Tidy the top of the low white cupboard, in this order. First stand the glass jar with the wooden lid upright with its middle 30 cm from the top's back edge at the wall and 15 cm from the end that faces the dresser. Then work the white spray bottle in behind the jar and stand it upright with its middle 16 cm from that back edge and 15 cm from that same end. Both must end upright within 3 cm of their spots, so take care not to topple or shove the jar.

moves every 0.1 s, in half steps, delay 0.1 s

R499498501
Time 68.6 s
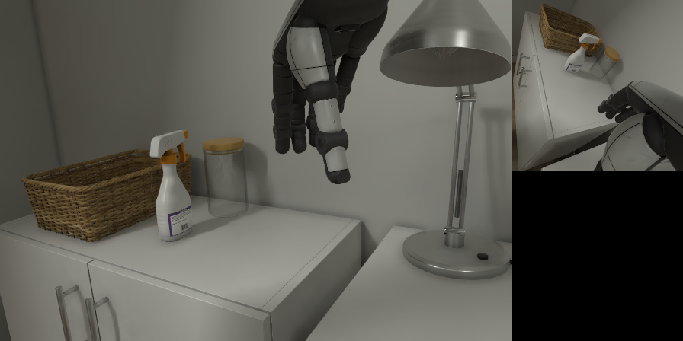C514 R517525366499600500478500598136t521485675i530648677m506649678r482650673l460647646e426454335

R496496513
R492490531500498500500
R488484555501494499500
R484478577503488494500
R481474591504482493500
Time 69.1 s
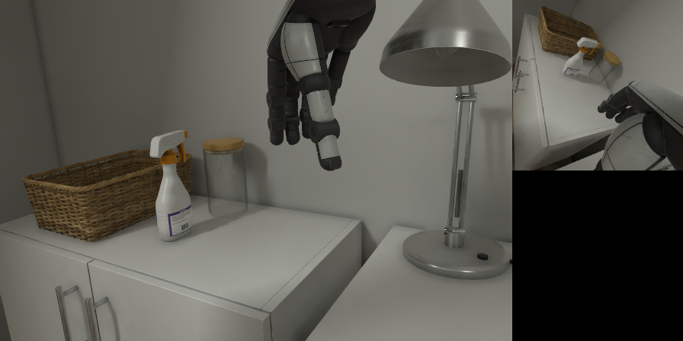C514 R515522375500600500475500597136t521484675i530648677m506649678r482650673l460647646e425454336

R478474596507478493500
R477478601508476494500
R475478602510476493500
R475482599508476491500
R474482598508474491500
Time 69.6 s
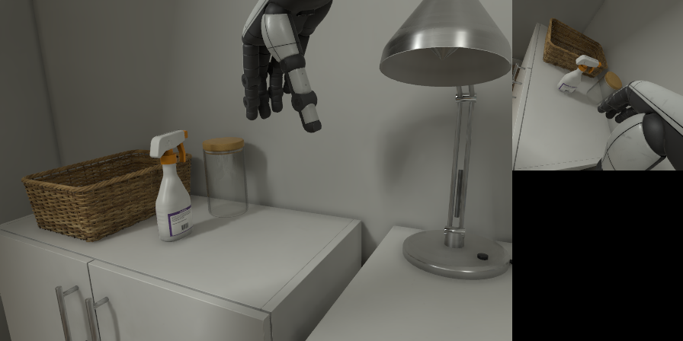C514 R510516402506600506455497589136t521484675i530648677m506649678r482650673l460647646e426454340

R473486596510476493500
R471490598510476493500
R470492599510476493500
R470496599510474493500
R468500598508474491500
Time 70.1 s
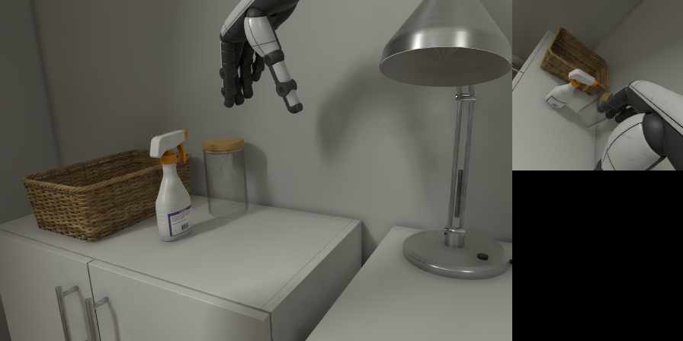C514 R503513429510599514435496576136t521484675i530648677m506649678r482650673l460647646e430455347

R467506596508476491500
R464510597510476493500
R463514595510474493500
R463518592510474493500
R461524591508476494500
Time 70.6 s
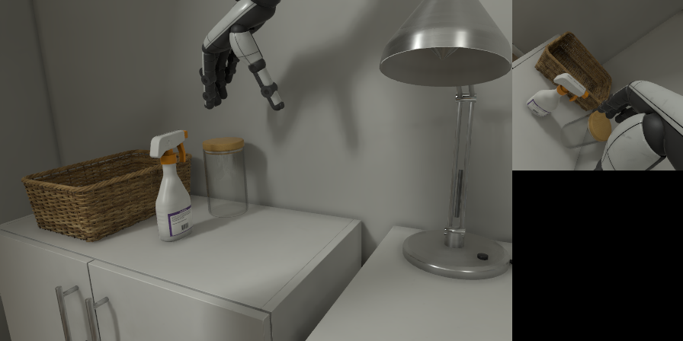C514 R494516456513597522419498558136t521484675i530648677m506649678r482650673l460647646e436459358

R458530588510476493500
R457536587510476493500
R457536578508480494500
R461540571506486494500
R467534557506492497500
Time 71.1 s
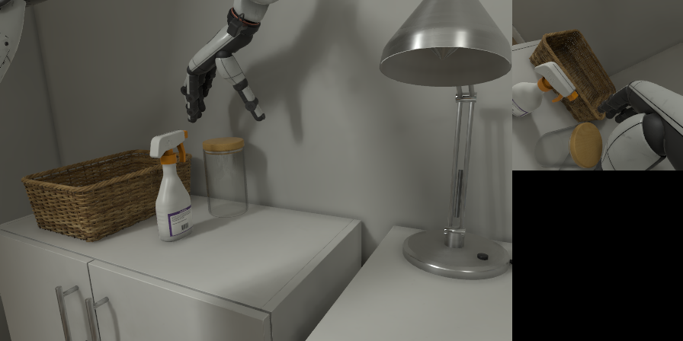C514 R482525480513595530409500541136t521484675i530648677m506649678r482650673l460647646e439465371

R475528540
R485516521503498500500
hold
hold
hold
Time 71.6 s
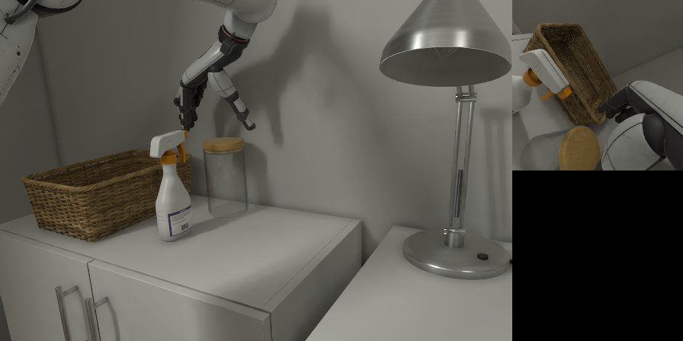C514 R478530488513594531407500538136t521484675i530648677m506649678r482650673l460647646e439468377

hold
hold
R499496496
hold
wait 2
R500514500t500503501i500497501m500497500r500497500l500498501
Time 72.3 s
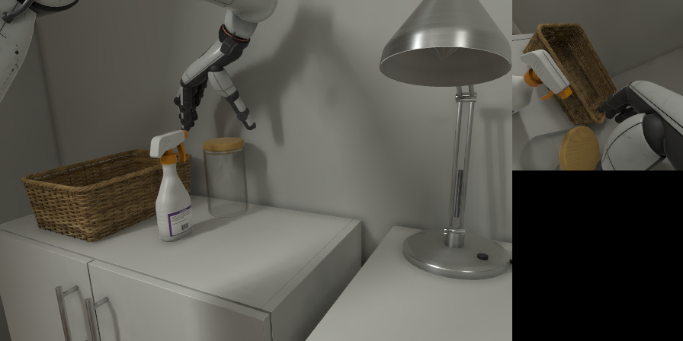C514 R478530487513594532408500538136t521484675i530648677m506649678r482650673l460647646e439468376

R501532504t500505501i500495501m500495500r500495500l500497502
R501548507m500495500r500495500
R503554508t500504500i500496500m500495500r500495500
R503556508t500507502i500497501m500498500r500497500l500497501
R501556507t500502500i500499500m500498500l500501500
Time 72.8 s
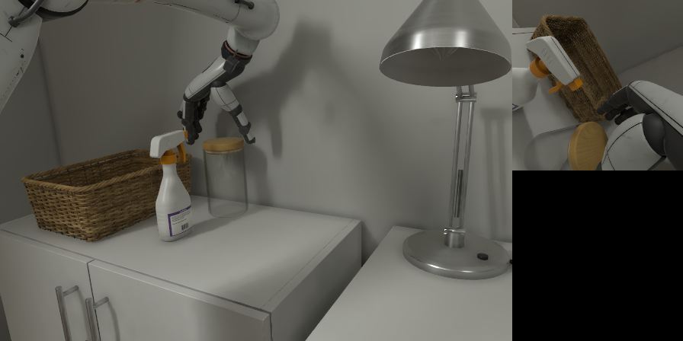C514 R479540489513594531408500538131t521490676i530642678m506643678r482644673l460644648e441469378

R501544504l500499501
R503532503t500498499l501498501
R501516501l500498501
hold
R497496497
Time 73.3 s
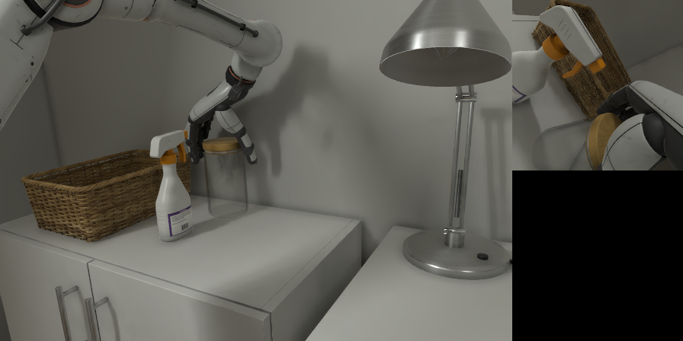C514 R479551491513594531408500538128t522492677i530641678m506641678r482642673l461641649e442472380

hold
hold
hold
Rt500506500i500495500m500494500r500494500l500501500
Rt500512500i500489500m500489500r500489500l501497502
Rt500512500i500489500m500488500r500488500l501495502
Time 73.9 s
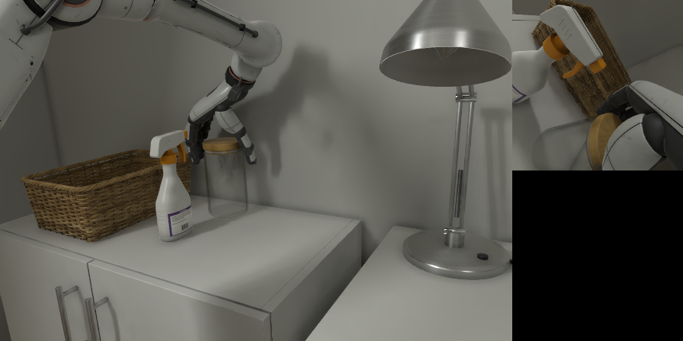C514 R479551491513594532408500538115t522499677i530635678m506635678r482636673l460642649e442472380

Rt500512500i500489500m500488500r500488500l501492504
Rt500512500i500489500m500488500r500488500l500492504
Rt500511500i500489500m500488500r500488500l499490503
Rt499500500i500501500m499500500r500496500l500490502
Rt500514500i500495500m500498499l500495500
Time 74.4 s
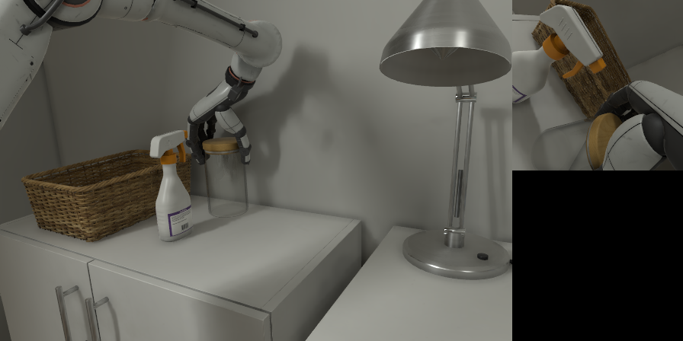C514 R479551491513594532408500538093t522508677i530623678m506622678r482618673l461624656e442472380

Rt501529498i500488500m500494499l499502498
Rt502540495i499481499m501489498
R499490499t502537496m501488499
R500474497t501538495i499478499m501485499r500498500l500499499
R507460490
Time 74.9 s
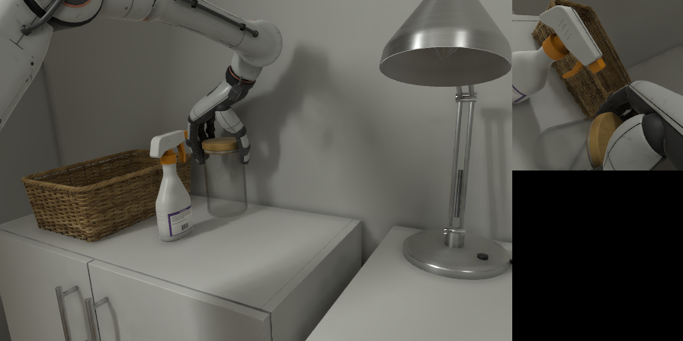C514 R479550491513594531407500538090t522512677i530624678m506624678r482619673l461622655e442472380

R522454477m500485498r500498500
R543460461500506500500
R562474446500512500500
R564490429500520500500
R557496416500526500500
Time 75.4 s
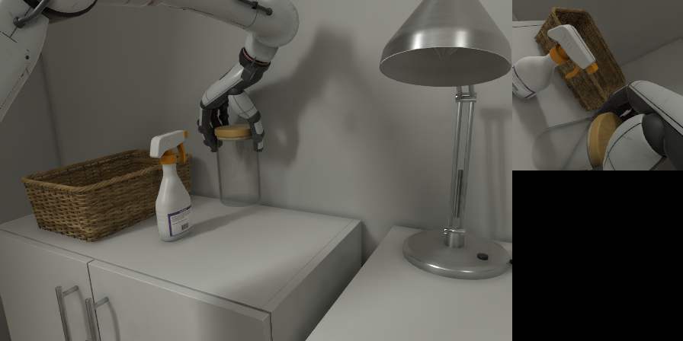C514 R490542481515594531410500544090t522512677i530624678m505624678r482618673l461620655e444470376

R537494408500530500500
R516494401500530500500m501485498r500495500
R496494398499530499500
R481496397499532499500
R468496401499530499500
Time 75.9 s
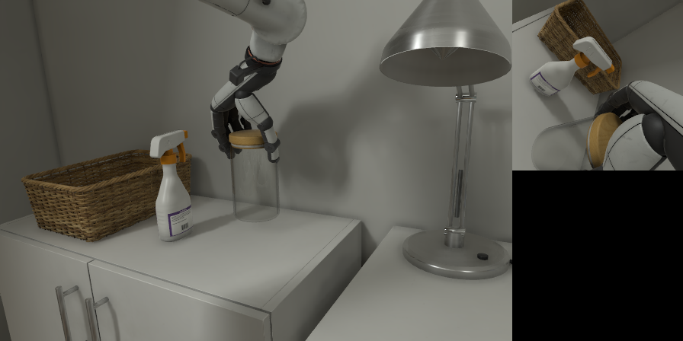C514 R497542456523594526426499567090t522512677i530623678m505624678r482616673l461620655e434459357

R460496404497526500500r500498500
R455496406497520500500
R454498404
R458504414
R467516428
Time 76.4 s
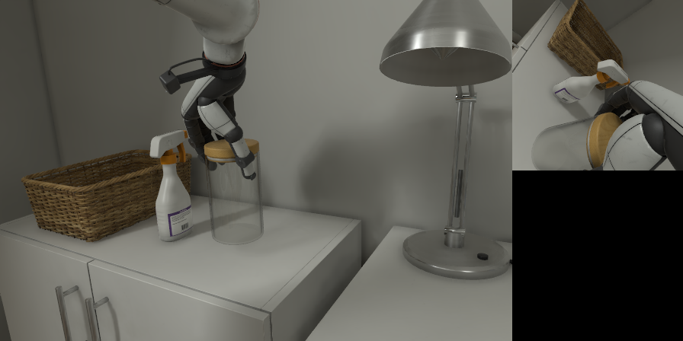C514 R487542429528593522439500580090t523512677i530623678m505624678r482617673l461620655e412452338

R477526449
R488530475t499538495r501497499
R496522493
R499510499499500501500
hold
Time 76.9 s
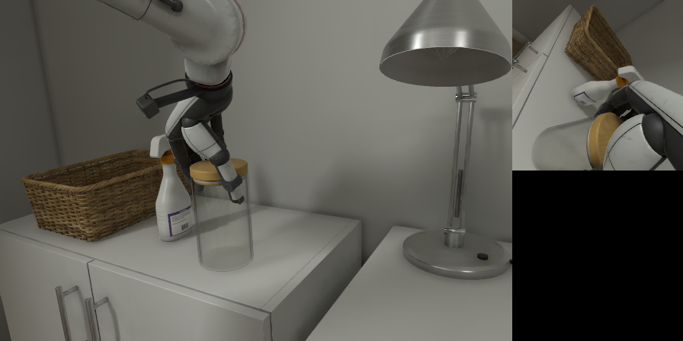C514 R483549420527594521439500579090t522512677i530623678m506624678r483617672l461620655e405452333

hold
hold
R499496501
hold
R499496504
hold
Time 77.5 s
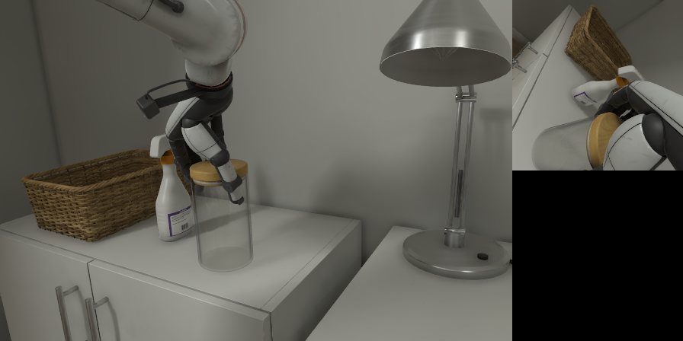C514 R483549420527594521439500579090t522512677i530623678m506624678r483617672l461620655e405452334

hold
hold
R499500499
R499504499
R499506499
R499506499
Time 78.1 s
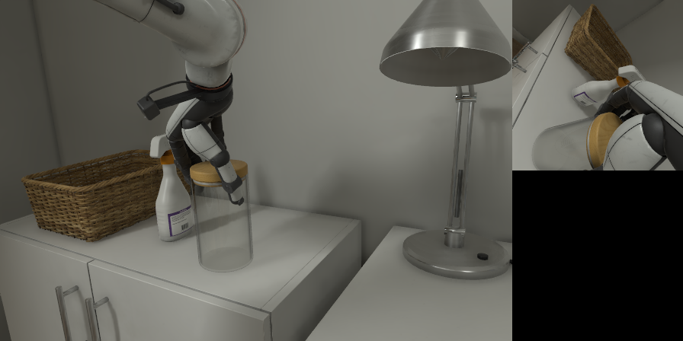C514 R482550421527594521439500579090t522512677i530623678m506624678r483617672l461620655e406452334

R499504499
R499496499
hold
hold
hold
hold
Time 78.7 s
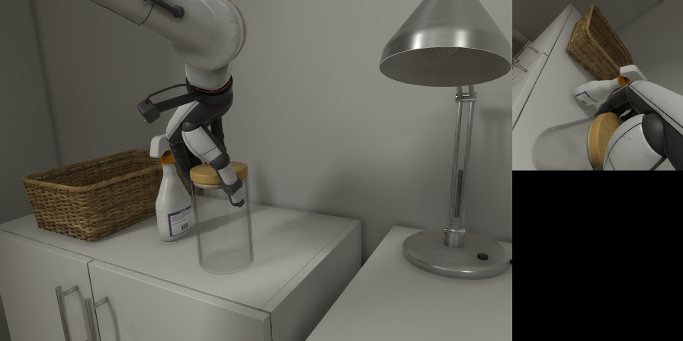C514 R482550421527594521439500579090t521512677i530623678m506624678r482617672l461620655e406452334

hold
R500500500t500527497i499484499m501489498r500497500
R500502500t500508500i500495500m500497500r500499500
Rt500499500i500501500m500501500r500501500l500501500
Rt500499500i500501500m500501500r500502500l500502500
Rt500499500i500502500m500502500r500502500l500503500
R499498499t500498500i500502500m500502500r500503500l500503500
R496478499t500492500i500506500m500506500r500508500l500507499
R493452496t500488500i500511500m500511500r500517500l500514496
R489424492t500485500i500515500m500514500r500520500l500516494
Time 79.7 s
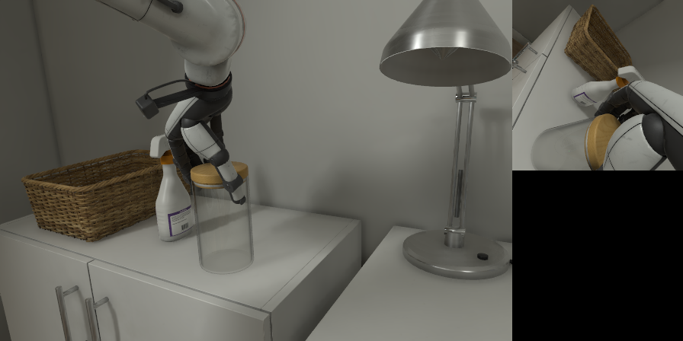C514 R482546420527594521439500579109t521502677i530633678m505633678r482628673l461631653e404452333

R484406490499498501500i500509500m500509500
R480402503493490507500m500503500l500504498
R476410519485482513500
R472426540480478517500
R467440560479474519500
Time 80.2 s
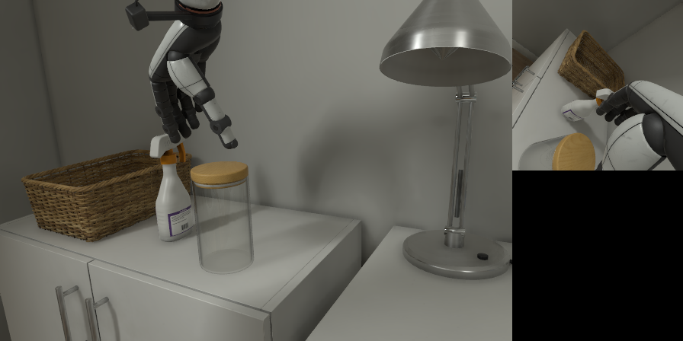C514 R477524421521596517432501573128t521491677i530642678m505641678r482642672l461641649e402452331

R461456574478472520500
R458470580480474520500
R453482588483478517500
R450494588486482514500
R447506585
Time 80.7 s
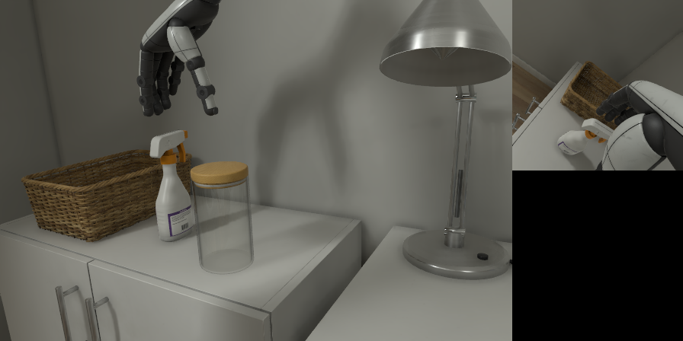C514 R465515441503600502417502556128t521491677i530642678m505641678r482642672l461641649e421454348

R450514577
R458516560
R472516540
R486510520
hold
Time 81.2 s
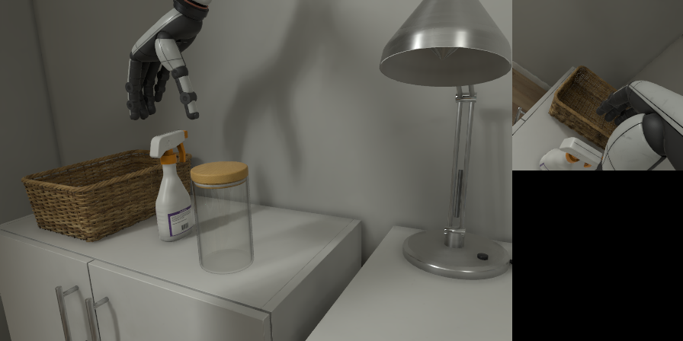C514 R454519458501600499415501553128t521492677i530642678m505641678r482642672l461641649e425457360

hold
R500498497501500501500
hold
hold
hold
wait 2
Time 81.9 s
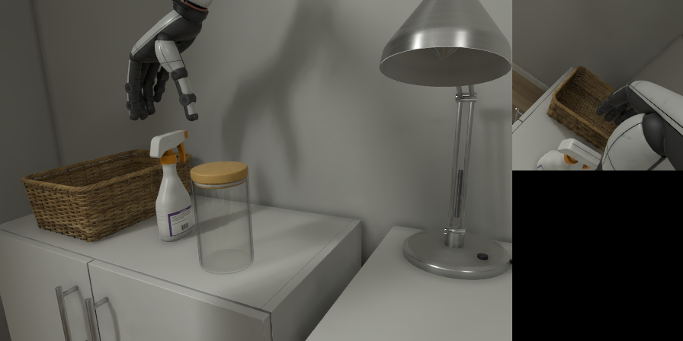C514 R454519458500600500416500554128t521492677i530642678m505641678r482642672l461641649e425457359

R499498496
hold
hold
hold
R500516500t500505500i499495500m500495500r500494500l499502499
R500532500t500511500i499490500m500490500r500488500l500498501
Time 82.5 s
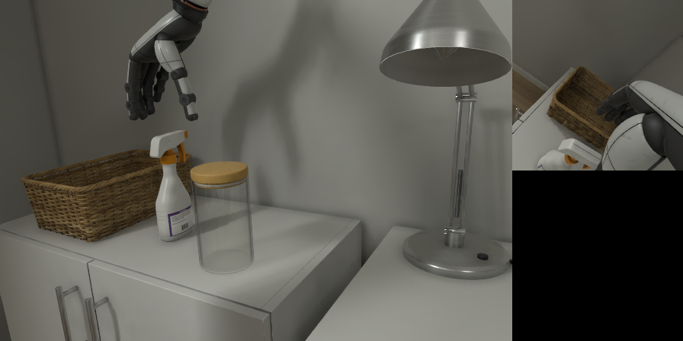C514 R454519457500600500416500554128t521492677i530641678m505641678r482642672l461641649e425457359

R499544499t500511500i500490500m500489500r500487500l500497502
R497548500t500510500i500490500m500489500r500487500
R499544499t500510500i500490500m500488500r500487500l500495502
R499532499t500510500i500490500m500488500r500488500l500492504
R500516497t500509500i500490500m500488500r500488500
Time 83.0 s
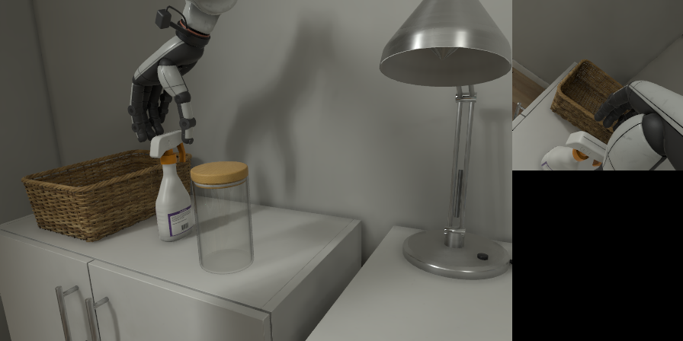C514 R454531457500600500416500554092t521509677i530623678m506622678r482620672l461636651e426457360

Rt500509500i500490500m500488500r500488500l500493503
R500498500t500509500i500489500m500488500r500495500l500490502
Rt500509500i500489500m500494500r500495500l501486501
Rt500509500i500494500m500497500l500488500
Rt500502499i500497499m500498499l500489500
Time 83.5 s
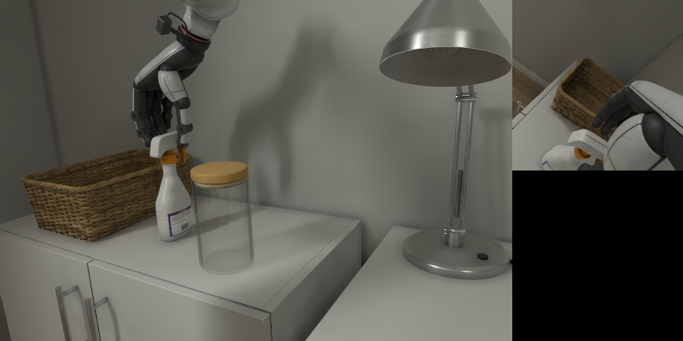C514 R454532458500600500416500554061t521524677i530606679m506606678r482607672l461618655e426457360

Rt501512498i500492499m500495499l500492500
Rt500503500i500493500m500494500r500495500l500497500
Rt500506500i500490500m500490500r500490500l500495500
Rt500508501i500489500m500489500r500488500l500490500
Rt500510500i500488500m500488500r500488500l500488500
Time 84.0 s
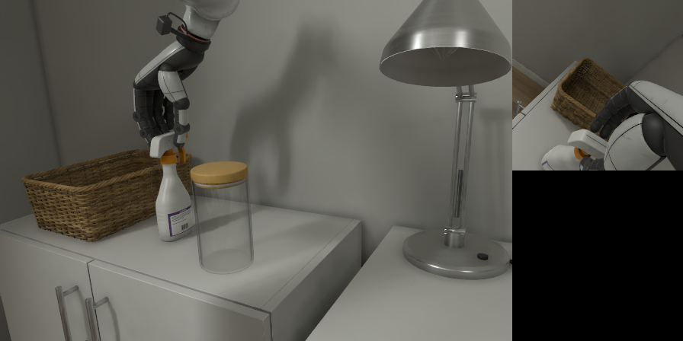C514 R454532458500600500416500554037t522535676i530593678m506594678r482596673l461604655e426457360

Rt500510500i500488500m500488500r500488500l500488500
Rt500510500i500495500m500490500r500489500l500488500
Rt500510500i500500499m500495500r500495500l500488500
R500500497t500506498i500495499m500499499r500495500l500490500
Rt501515494i500488496m500496497r500497499
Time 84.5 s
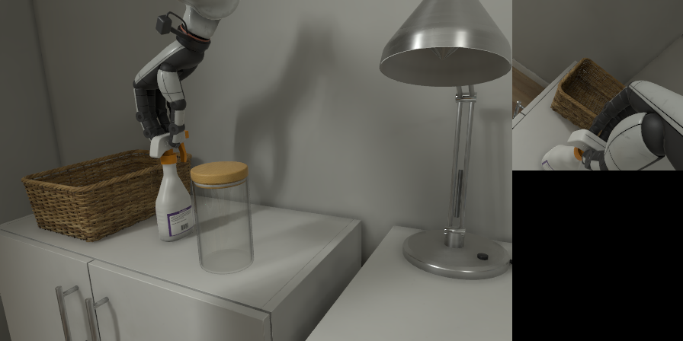C514 R454532458500600500415500553020t522544677i530586678m505585679r482583673l460585655e426457360

Rt502524490i499482494m501492495r500496498
R499490499i499485495m501494497
R501474499t502527492i499484495m501493498l500498500
R514458500t501526492m500493498r501498500
R537454502i499483494
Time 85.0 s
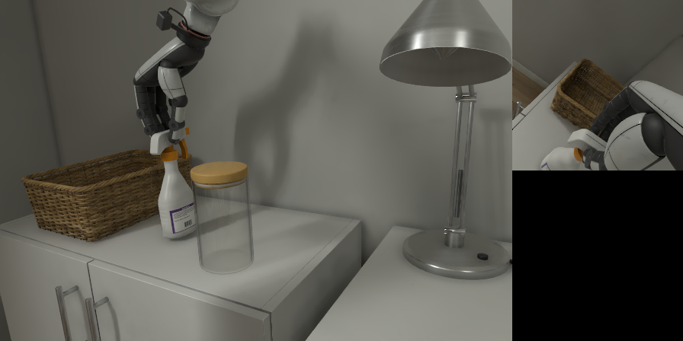C514 R455529458500600500415500553018t523544676i530584678m506583678r482582672l460581655e426457360

R565460505
R591478508
R606490506
R608498502
R605496491
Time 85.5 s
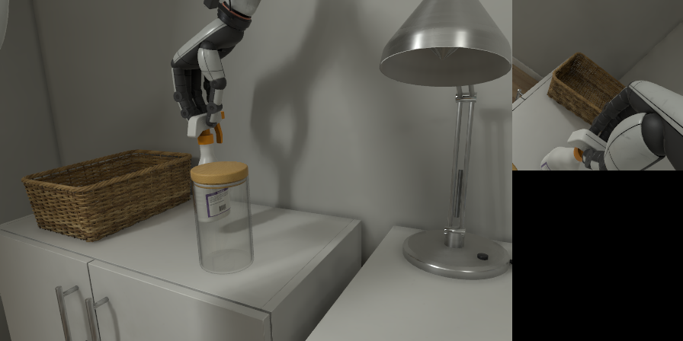C514 R477523459499600500415499553018t523544676i530584678m506583678r483582673l460580655e437463368

R599496476
R582502462
R565512451
R539522460
R520528474
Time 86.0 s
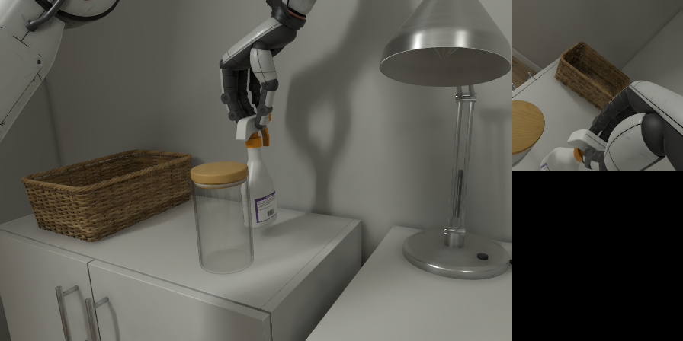C514 R500526451499600501416499554018t523544676i530584678m506583678r483582673l460580655e451472372

R504524490
hold
hold
R499494499
hold
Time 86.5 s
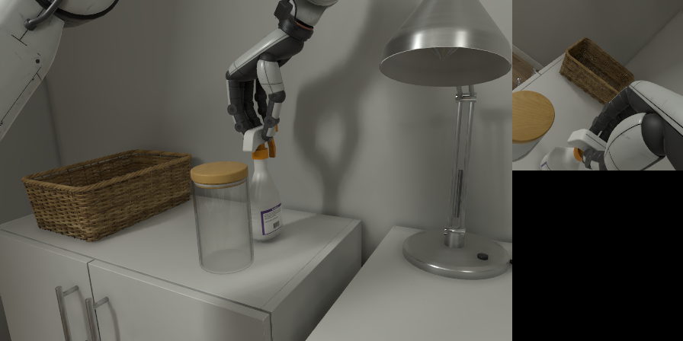C514 R501530449500600500416500554018t523544676i530584678m506583678r483582673l460580655e452472371

R499498499t500525492r500497499
R497500497
R497502497
R499502499
R499502499
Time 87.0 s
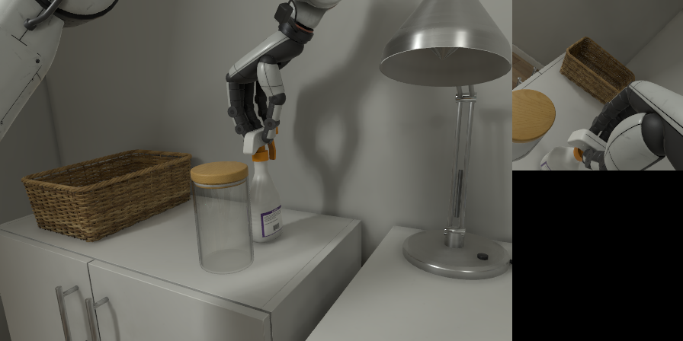C514 R501532449500600500416500553018t522544676i530584678m506583678r482582673l460580655e452471371

R497502497
R499496499
R499494499
hold
hold
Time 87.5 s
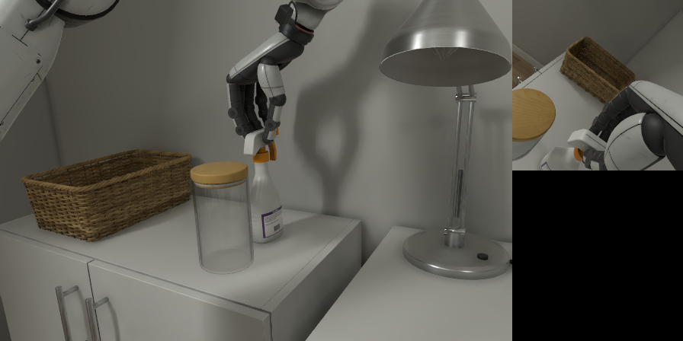C514 R501532449500600500416500553018t522544676i530584678m506583678r482582673l460580655e452472371

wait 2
R499500499t499519494i499487495m500494497
Rt500507498i500496498m500498499r500499500
R497500497t500499500i500501500m500501500r500501500l500501500
Rt500499500i500502500m500502500r500502500l500502500
Rt500499500i500502500m500502500r500503500l500503500
R499496499t500498500i500502500m500503500r500503500l500503500
R499478499t500495500i500506500m500507500r500507500l500507500
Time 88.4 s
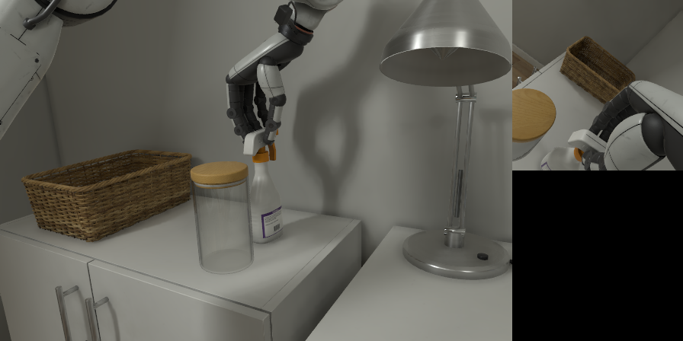C514 R501532449500600500416500553022t522542676i530586678m505585678r482584673l460582655e452471371

R497456497t500489500i500512500m500512500r500512500l501512500
R493432493t499484500i500515500m500516500r500516500l501516500
R489416486t499481499i500516500m500517500r500517500l501518500
R476414465t500484500i500516500m500517500r500519500l500521500
R463424444t500486500i500517500m500517500r500516500l500518500
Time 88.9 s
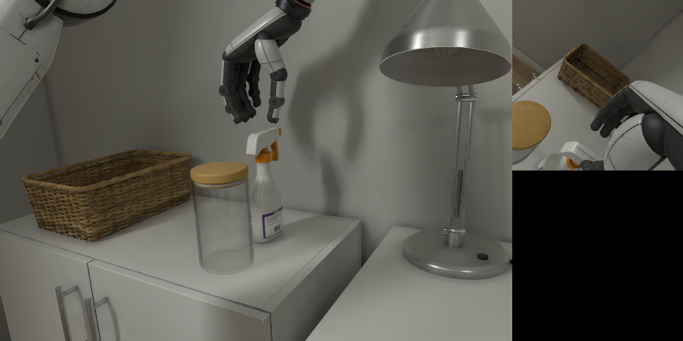C514 R500517447500600500415500553064t521521676i530606678m505607678r482605673l461605655e450469369

R456442434t500491501i500513500m500513500r500514500l500513500
R457458435t500496500
R464472448
R473480462t500501500l500503500
R484490479l500504500
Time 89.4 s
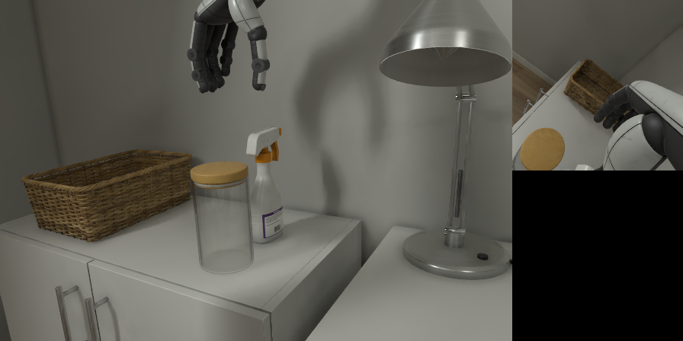C514 R491504433501600501415500553090t521510677i530622678m505622678r482622673l461622656e440461358

R494498492
hold
hold
hold
hold
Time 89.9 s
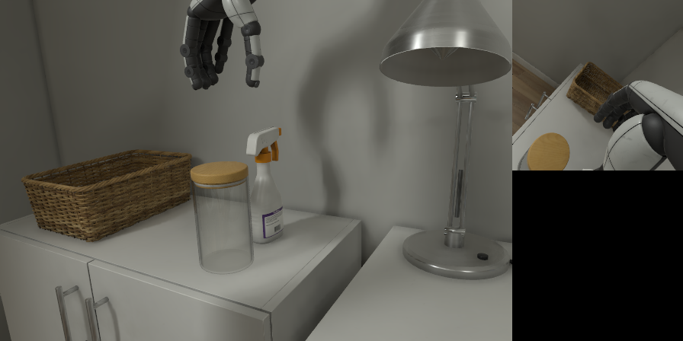C514 R489503431500600500416500554090t521511677i530622678m505622678r482622673l461625656e438460357

R497498500
hold
R496498499
hold
hold
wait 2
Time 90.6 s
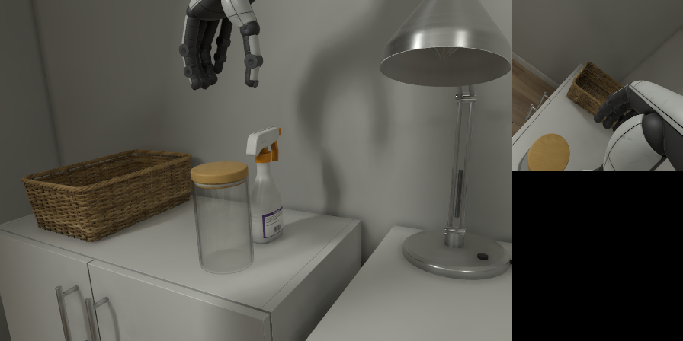C514 R489503431500600500415500553090t521511677i530622678m505622678r482622673l461625656e438460357

hold
hold
hold
hold
hold
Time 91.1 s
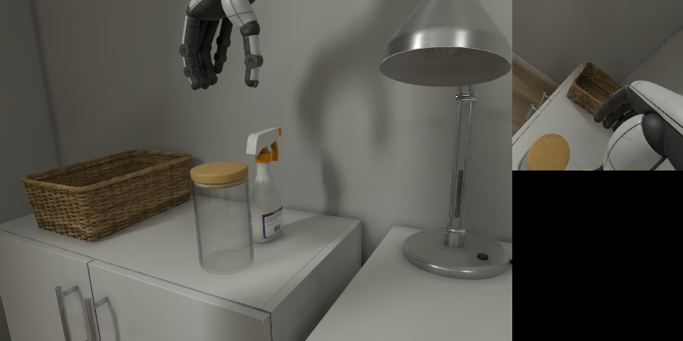C514 R489503431500600500416500553090t521511677i530622678m505622678r482622673l461625656e438460357

done
